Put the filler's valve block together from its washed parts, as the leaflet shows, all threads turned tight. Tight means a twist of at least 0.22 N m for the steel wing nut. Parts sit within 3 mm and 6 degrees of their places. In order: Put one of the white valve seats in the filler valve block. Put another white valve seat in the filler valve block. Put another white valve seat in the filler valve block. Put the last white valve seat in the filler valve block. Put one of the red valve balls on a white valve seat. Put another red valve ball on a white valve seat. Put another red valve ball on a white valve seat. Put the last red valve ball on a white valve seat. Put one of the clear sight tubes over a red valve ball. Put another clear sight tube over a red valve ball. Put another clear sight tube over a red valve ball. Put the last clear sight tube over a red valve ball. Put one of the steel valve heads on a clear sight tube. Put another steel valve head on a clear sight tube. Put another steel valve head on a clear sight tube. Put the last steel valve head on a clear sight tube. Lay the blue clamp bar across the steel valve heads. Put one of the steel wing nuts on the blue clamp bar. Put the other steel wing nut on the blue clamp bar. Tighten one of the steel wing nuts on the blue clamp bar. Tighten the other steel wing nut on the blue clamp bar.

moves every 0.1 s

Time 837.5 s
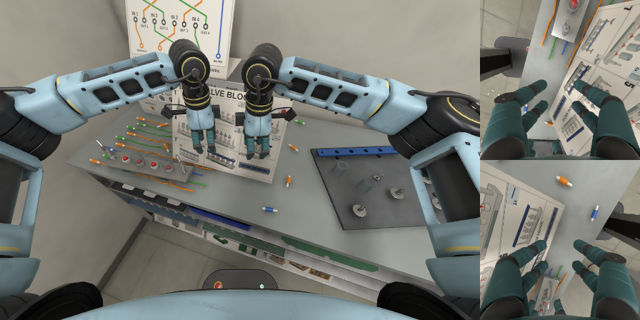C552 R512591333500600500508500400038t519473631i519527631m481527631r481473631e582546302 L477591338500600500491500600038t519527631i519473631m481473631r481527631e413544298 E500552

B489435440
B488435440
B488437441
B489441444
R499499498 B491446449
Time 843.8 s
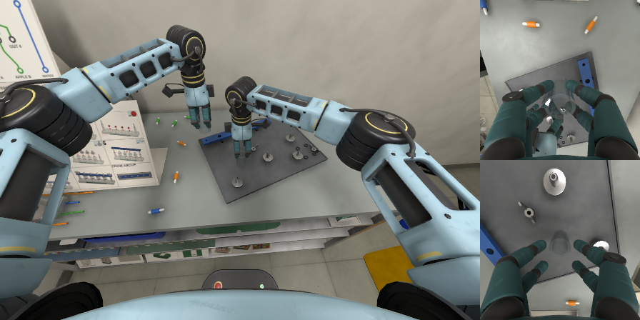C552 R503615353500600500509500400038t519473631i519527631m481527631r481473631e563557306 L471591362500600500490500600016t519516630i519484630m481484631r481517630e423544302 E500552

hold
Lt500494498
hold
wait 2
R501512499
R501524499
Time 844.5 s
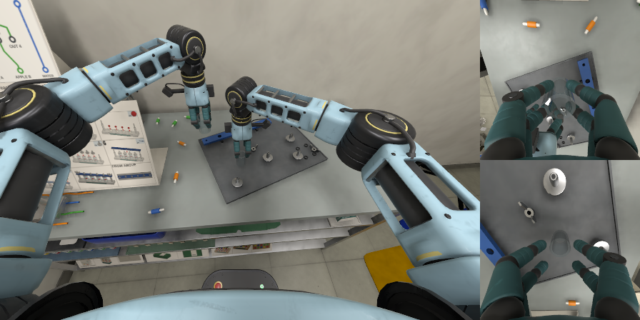C552 R503616353500600500509500400038t519473631i519527631m481527631r481473631e563557306 L471591362500600499490501600016t519516630i519484630m481484631r481517630e423544303 E500552

R501530498
R500527498500499500500
R500518499
R500510499500500500500t500506500i500494500m500494500r500506500
Rt500512500i500488500m500488500r500512500
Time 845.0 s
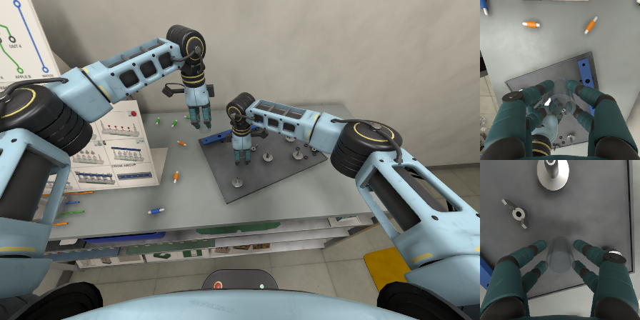C552 R503627353500600500510500400036t519474631i519527631m481526631r481474631e562562305 L471591362500600499490501600016t519516630i519484630m481484631r481517630e423544302 E500552

R501501498t500512500i500488500m500488500r500512500
Rt500505500i500494500m500494500r500506500
Rt500503498i500494498m500495498r500505498
R500500499t500506497i500490496m500490496r500510496
Rt500507497i500489496
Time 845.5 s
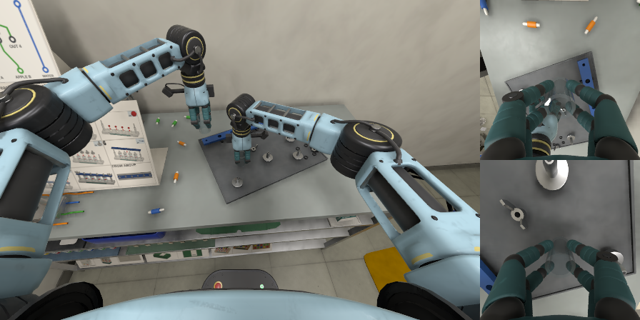C552 R503627353500600500509500400018t519483630i519517631m481517631r481483631e562562305 L471591362500600499490501600016t519516630i519484630m481484631r481517630e423544302 E500552

hold
Ri500491497
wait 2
R501484499
R502468498 L501499497500501500500
R504450495 L508499488501506500500
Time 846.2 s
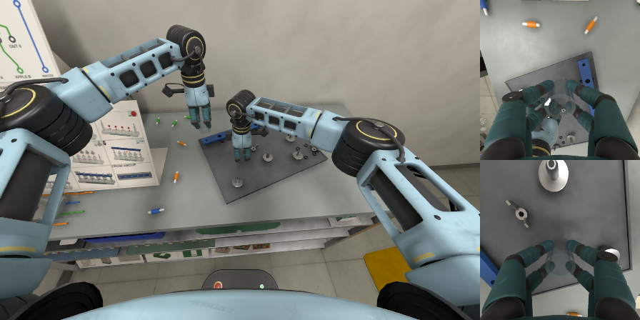C552 R503623353500600500510500400017t519484630i519517631m481516630r481484631e563560305 L471591362500600499490501600016t519516630i519484630m481484631r481517630e423544302 E500552

R508440489500501500500i500490496m500490496r500510496 L517499477501512500500
R519441477500508500500t500507498i500488496m500489496r500511496 L527499465501518500500
R530447465500517500500t500508497i500487495m500487495r500513495 L534499457500523500500t499493498i500510496m500511496r500490497
R537457458499526500500i500486495m500487495r500514495 L537499454500526500500t499492497i500512495m500513495r500488496
R538465457499532500500t499508497 L535499456499526500500t499491497i500514495m500514494r500486495
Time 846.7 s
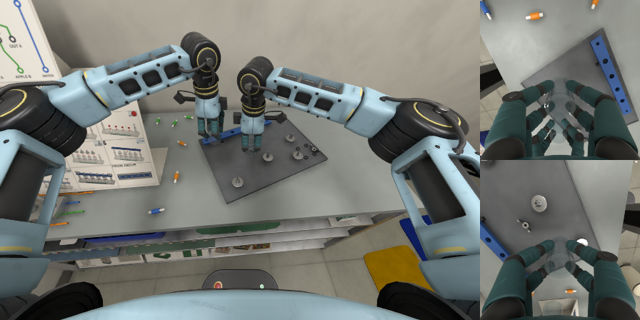C552 R512599343500600502492501400016t519485630i519516631m481516630r481484630e578550304 L482591348500600501519499598016t519516630i519484630m481484631r481517630e421544302 E500552

R531474464498532500500i500486494 L528500464499523500500i500513495
R523482473498527500500 L520500474499519500500t500491497
R512489485498517500500 L511500485499512500500r500487495
R505495493 L504500493t500495498i500508497m500509497r500492497
hold
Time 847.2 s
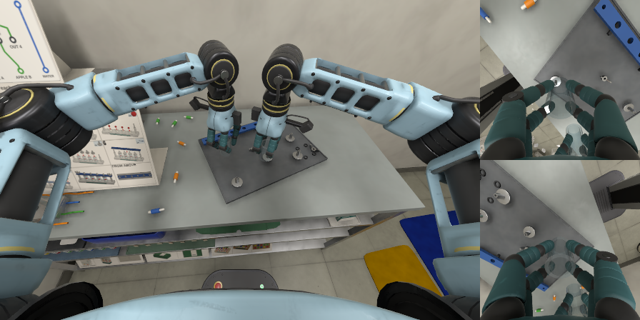C552 R521591333499600501458500409015t519485630i519516630m481516630r481484630e590547299 L491591337499600501543500590015t519516630i519484630m481485630r481516630e423544303 E500552

Rt500505499i500492497m500492497r500509497
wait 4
R499500499
hold
hold
hold
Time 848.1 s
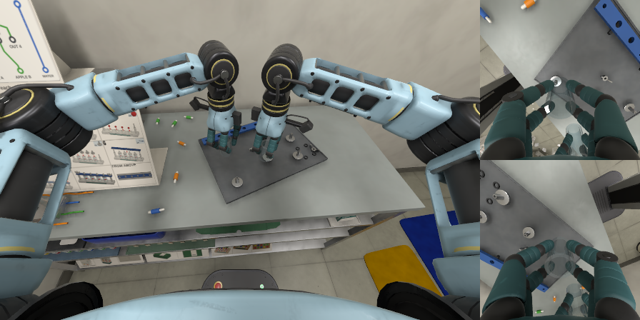C552 R521591332499600500458500409016t519484631i519517630m481516630r481484631e589547299 L491591337500600500543500590016t519516630i519484630m481484631r481517630e423544303 E500552

hold
B501504503
B502512510
B502522517
R494499499500500499500 B503530523
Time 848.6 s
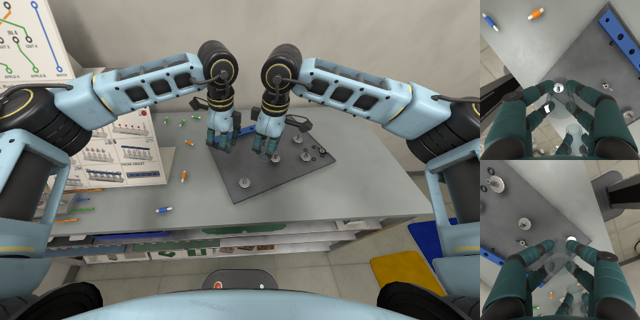C552 R520591332499600500458499409016t519484631i519517630m481516630r481484631e590547299 L490591337499600500543500590016t519516630i519484630m481484631r481517630e423544303 E500552

B504538529
B505545535
R500499499 B506551540
B506556544
B506561548
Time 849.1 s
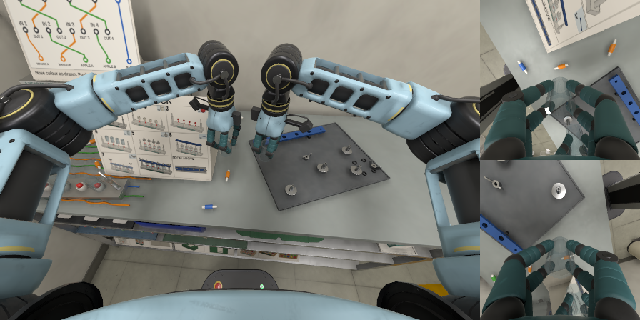C552 R521591332499600500458500409016t519484631i519517630m481516630r481484631e593547297 L490591337499600500543500590016t519516630i519484630m481484631r481517630e427544303 E500552

B506564550
B506566552
B506567553
B506567552
B506565551
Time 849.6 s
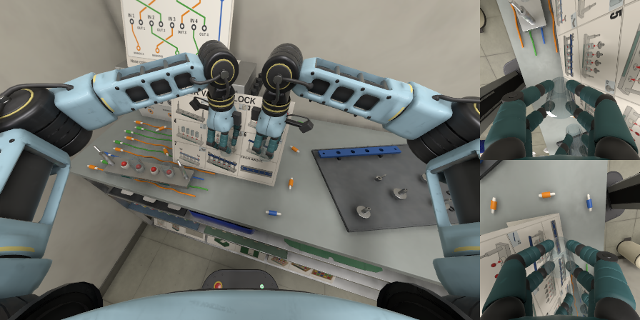C552 R521591332500600500458500409016t519484631i519517630m481516630r481484631e595547297 L491591337500600500543500590016t519516630i519484630m481484631r481517630e428544303 E500552

B506563549
B506559547
B505554543
B505548538
B505542532
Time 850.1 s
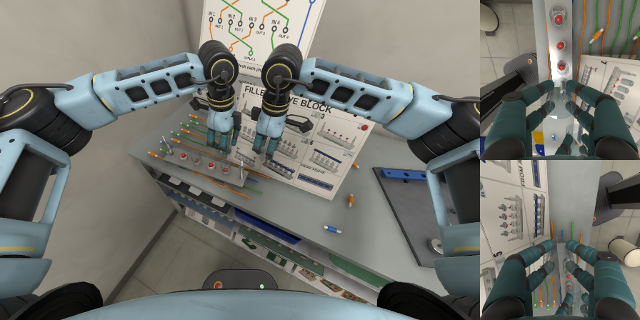C552 R521591332500600500458500409016t519484631i519517630m481516630r481484631e594547298 L491591337500600500543500590016t519516630i519484630m481484631r481517630e427544303 E500552

B504534527
B503526521
B502518514
B501509507
hold
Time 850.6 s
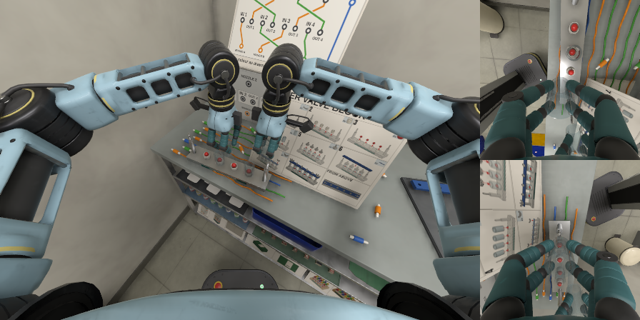C552 R522591332500600500458500409016t519484631i519517630m481516630r481484631e591547299 L491591337500600500543500590016t519516630i519484630m481484631r481517630e424544303 E500552

hold
hold
hold
hold
R488499503 L489499507
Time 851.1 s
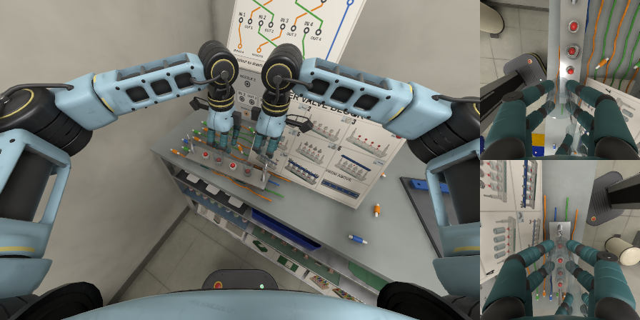C552 R521591332500600500458500409016t519484631i519517630m481516630r481484631e589547299 L491591337500600500543500590016t519516630i519484630m481484631r481517630e423544303 E500552

R477499509 L479499516
R464500515 L467500527
R454500519i501490497m501491497r501510496 L458500533
R451500520t499507497i501489496m501489496r501512495 L455500535
R454499519t499508497i501487495m501487495r501513494 L458499533t499494498i501510496m501511496r501489496
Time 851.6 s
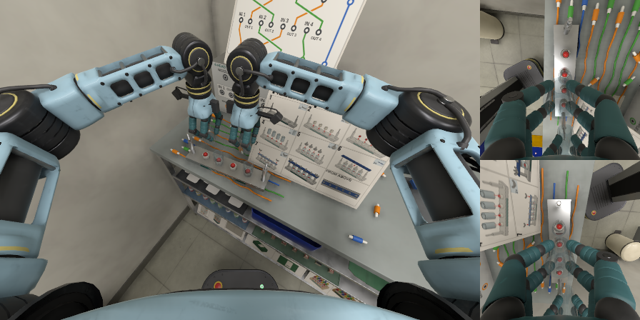C552 R503591340500600499458499409016t519485630i519517630m481516630r481484630e573546305 L475591351500600499543500590016t519516630i519484630m481484631r481517630e418545301 E500552

R464499514i501486495m501487495r501514494 L466499526t499493498i501512495m501513495r501487495
R475499510502501500500i501486494m501486494r501514494 L476499519t499492497i501513494m501514494r501486494
R487499505i501486495m501486495r501513495 L487499510i501513495r501486495
Ri501486495m501486495r501513495 Lt500493498i501510496m501511496r501489496
Rt499506498i501489496m501489496r501511496 Lt500495499i501508498m501509497r501491497
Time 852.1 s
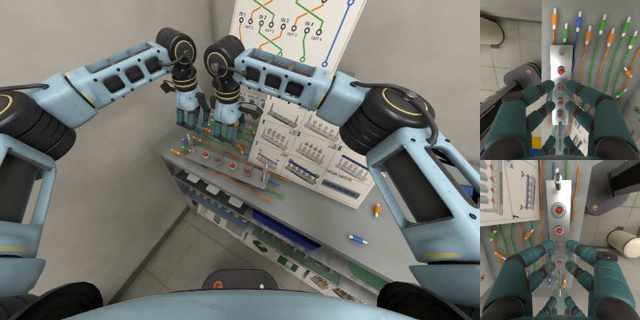C552 R495591344501600500457500410015t519485630i519516630m481516630r481485630e560545306 L466591358500600500543500590016t519516630i519484630m481485630r481516630e416545300 E500552

Rt499504499i501491497m501492497r501508497 Li501508498m501509497r501491497
Ri501491497m501491497r501509497 Li501508497m501509497r501491497
Ri501491497m501491497r501509497 Li501509497m501509497r501491497
Rt500505498i501491497m501491497r501509497
hold
hold
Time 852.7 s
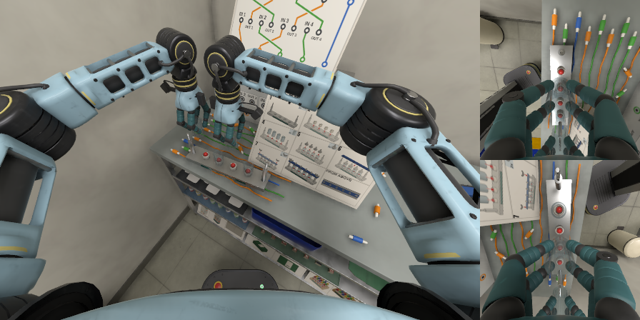C552 R495591344500600500457501410016t519484630i519516630m481516630r481484630e560545306 L466591358500600500543500590016t519516631i519484630m481484631r481517630e416545300 E500552

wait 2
R501499499
Ri501491497m501491497r501509496
Ri501491497m501491497r501509496
Ri501491497m501491497r501509497
Ri501491497m501491497r501509497
Ri501491497m501491497r501509497
R501501499i501491497m501491497r501509497 L501502499
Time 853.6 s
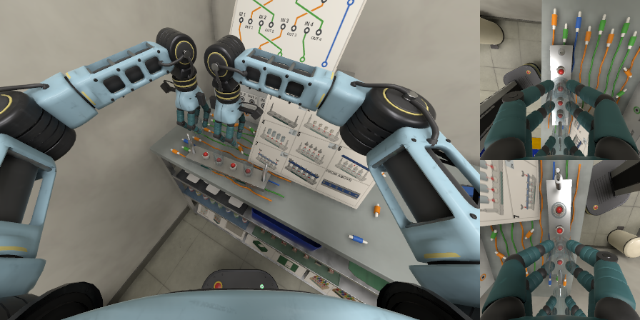C552 R495591344500600500457501410016t519484630i519516630m481516630r481484630e560545306 L466591358500600500543500590016t519516631i519484630m481484631r481517630e416545300 E500552

R501512499i501491497m501491497r501509497 L502512499500500499500
R502525500499500501500i501491497m501491497r501509497 L503525499
R502539500i501491497m501491497r501509497 L503539500
R502547500i501491497m501491497r501509497 L503547500
R501547499t499506498i501490496m501490496r501511496 L502547499t499494498i501510496m501511496r501489496
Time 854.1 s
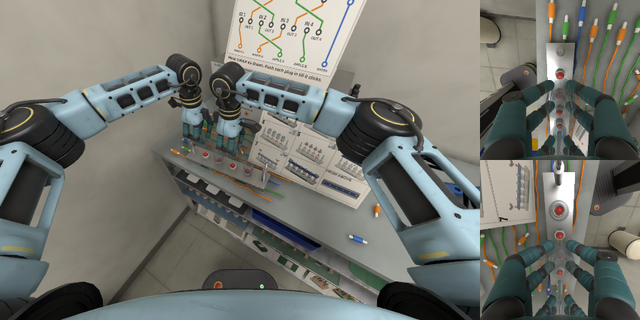C552 R495606345500600499457499410016t519484630i519516630m481516630r481484630e561551306 L467606358500600500543500590016t519516631i519484630m481484631r481517630e416551300 E500552

R501542499t499507497i501488495m501488495r501513495 L501542498t499492497i501512495m501512495r501487495
R501532498501499500500t499508497i501486495m501487495r501514495 L501532498t499491497i501513494m501514494r501486494
R501523498i501487495m501487495r501514495 L501523498i501513494m501514494r501486494
R501513498i501487495m501487495r501514495 L501513498i501513495m501514495r501486495
R501505499t500505499i501492497m501492497r501509497 Lt500495498i501508497m501509497r501491497
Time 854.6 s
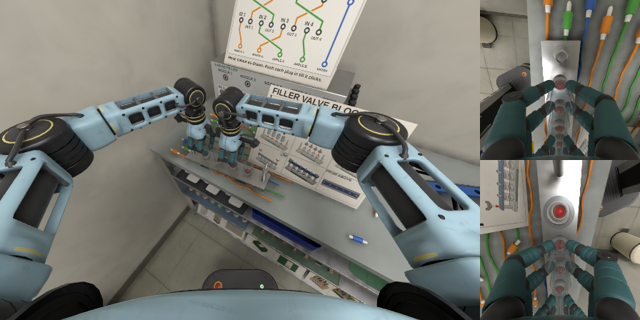C552 R495618345500600500458500409016t519484630i519516630m481516630r481484630e561558306 L467618358501600500543500590015t519516630i519484630m481485630r481516630e416557300 E500552

Ri501492497m501492497r501509497 L500500499i501508497m501509497r501491497
Ri501492497m501492497r501509497 Li501508498m501509497r501491497
Ri501491497m501492497r501509496 Li501508497m501509497r501491497
Rt499505498i501491497m501492497r501509496
R501501499500501500500i501491497m501492497r501509496 L500501499
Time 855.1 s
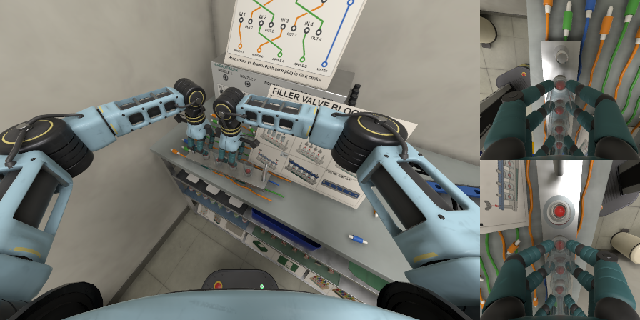C552 R495618345500600500458500409016t519484630i519517630m481516630r481484630e561558306 L467618358501600500543500590016t519516630i519484630m481484631r481517630e416557300 E500552

R501503499i501491497m501492497r501509497 L500503499500500501500
R501505499i501491497m501491497r501509497 L500505499
R501505499i501491497m501491497r501509497 L501505499
R501505499i501491497m501491497r501509497 L501505499
R500505499i501491497m501491497r501509497 L500505499
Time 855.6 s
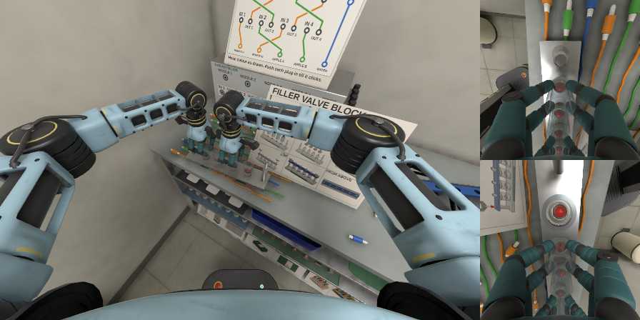C552 R495621345500600500457500410016t519484630i519516630m481516630r481484630e561559306 L467621358500600500543500590016t519516630i519484630m481484631r481517630e417558300 E500552

R500505499i501491497m501491497r501509497 L500505498
R500505498i501491497m501491497r501509497 L500505498
R501505498i501491497m501491497r501509497 L500505499
R501505499i501491497m501491497r501509497 L500505499
R501503499i501491497m501491497r501509497 L501503499
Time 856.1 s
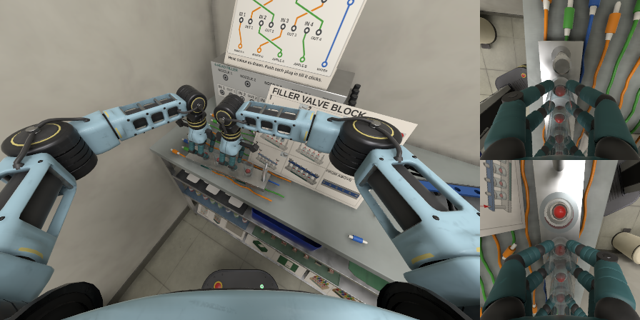C552 R495623345500600500457500410016t519484630i519516630m481516630r481484630e560560305 L467624358500600500543500590016t519516630i519484630m481484631r481517630e417559300 E500552

Ri501491497m501491497r501509497
Ri501491497m501491497r501509497
Ri501491497m501491497r501509497
Ri501491497m501491497r501509497 Lt499495499i501509497m501509497r501491497
R501500499t500504499i501493498m501493498r501507498 Lt499496499i501507498m501507498r501493498
Rt500501499i500498499m500498499r500502499 Lt500499499i500502499m500502499r500498499
Rt500499500i500501500m500501500r500499500 Lt500501500i500499500m500499500r500501500
Rt500497500i500503500m500503500r500497500 Lt500503500i500497500m500497500r500503500
Rt500495500i500505500m500505500r500495500 Lt500505500i500495500m500495500r500505500
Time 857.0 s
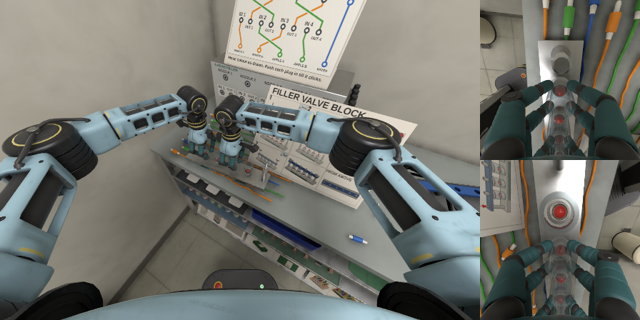C552 R495624345500600500457500410020t519483630i519518631m481518630r481482630e560560305 L467624358500600500543500590020t519518630i519482630m481482631r481518630e417559300 E500552

Rt500490500i500510500m500510500r500490500 Lt500510500i500490500m500489500r500510500
Rt500491500
Rt500495501i500505501m500505501r500494501 Lm500494500r500505500
Lt500501500i500498500
Li500500501
hold
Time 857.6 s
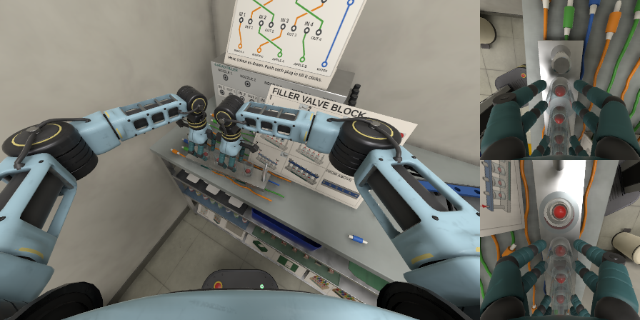C552 R495624345500600500457500410038t519473631i519527632m481527631r481472631e560560305 L467624358500600500543500590038t519527631i519473631m481473631r481527631e417559300 E500552

hold
R501494499 L500495499
R501489499501500500500 L500490499r500500501
R500482498 L500483498
R500475498 L501476498
R501459499 L501462499
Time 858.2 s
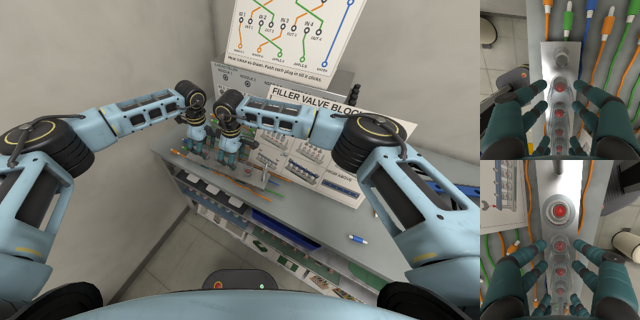C552 R495618345500600501457501410038t519473631i519527632m481527631r481472631e561558306 L467619358500600500543500590038t519527631i519473631m481473631r481527631e416557300 E500552

R503445499 L502448498
R512438497 L507440496
R523441495500498500500 L515440492500498500500
R539457493499488500500 L529454486500488500500
R549475492499476500500 L539470481499476500500
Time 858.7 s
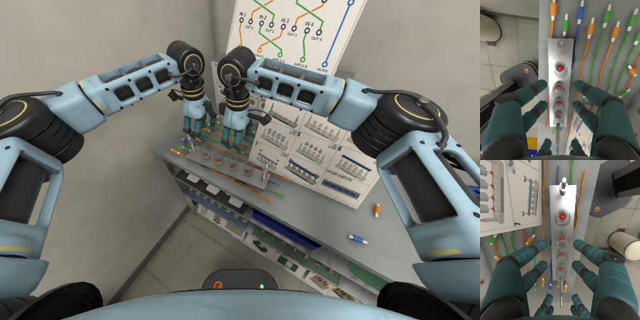C552 R502594344500600501461501408038t519473631i519527632m481527631r481472631e569547305 L472595356500600501538499592038t519527631i519473631m481473631r481527631e419547301 E500552

R547489493499468500500 L538485482499468500500
R537495495499467499500 L530493486499468500500
R521498496499477499500 L516497491500477500500
R507499497500488499500
hold
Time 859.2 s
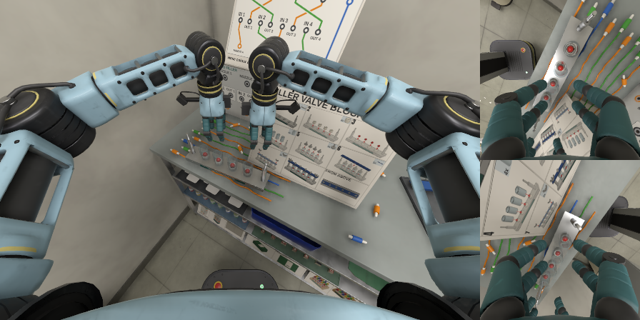C552 R516591342499600500499500400038t519473631i519527632m481527631r481472631e581547303 L483591351500600500500500600038t519527631i519473631m481473631r481527631e423545303 E500552

R499500499
hold
hold
hold
B499497499
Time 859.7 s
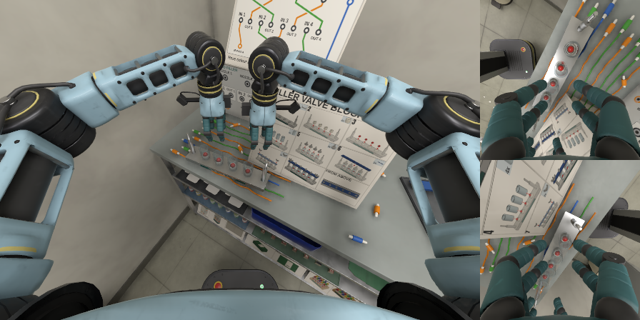C552 R516591342500600501500501400038t519473631i519527632m481527631r481472631e581547303 L483591350500600500500500600038t519527631i519473631m481473631r481527631e423545303 E500552

B497490495
B493480490
B489470485
B485461481
B482453477
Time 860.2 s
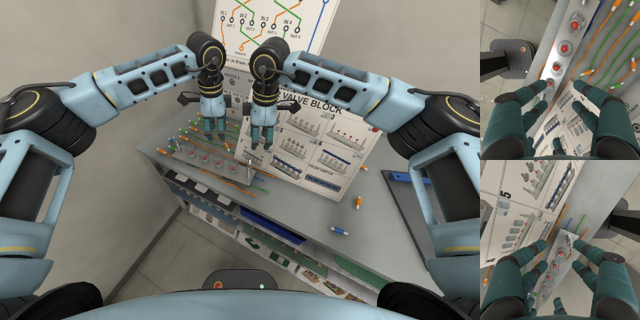C552 R517591342500600501500501400038t519473631i519527632m481527631r481472631e583547302 L484591350500600500500500600038t519527631i519473631m481473631r481527631e425545302 E500552

B479446474
B478442472
B477440470
B476440470
B477441471
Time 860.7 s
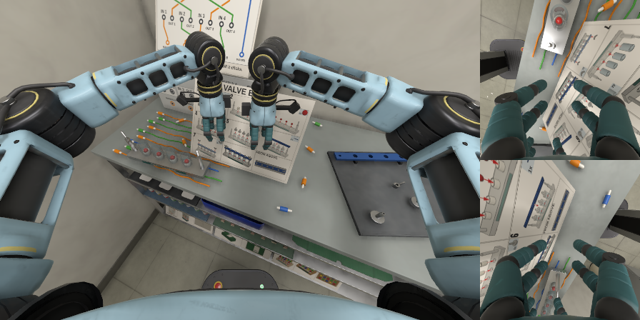C552 R516591342500600500500500400038t519473631i519527632m481527631r481472631e581547302 L483591350500600500500500600038t519527631i519473631m481473631r481527631e423545302 E500552

B479444472
B480448474
B483455478
B486463482
B490473487
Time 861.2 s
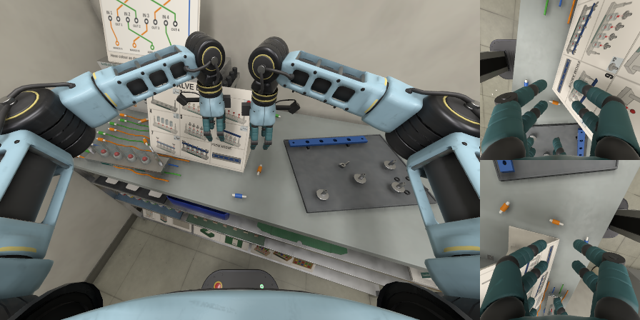C552 R515591342499600501500501400038t519473631i519527632m481527631r481472631e579547303 L483591351500600500500500600038t519527631i519473631m481473631r481527631e422545303 E500552

B494483492
B498493496
B499494497
B499486494
B498475489
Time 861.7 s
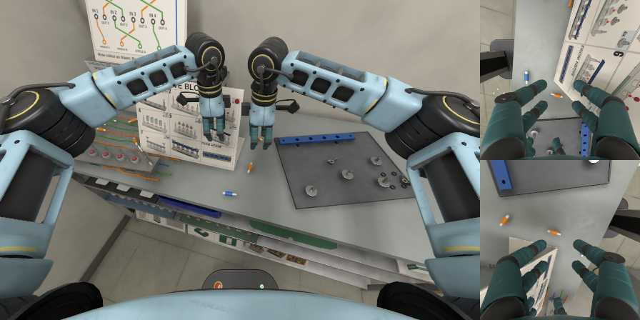C552 R516591342500600500500500400038t519473631i519527632m481527631r481472631e583547302 L484591351501600500500500600038t519527631i519473631m481473631r481527631e426545303 E500552

B497465485
B496457481
B495450477
B494444475
B494440474
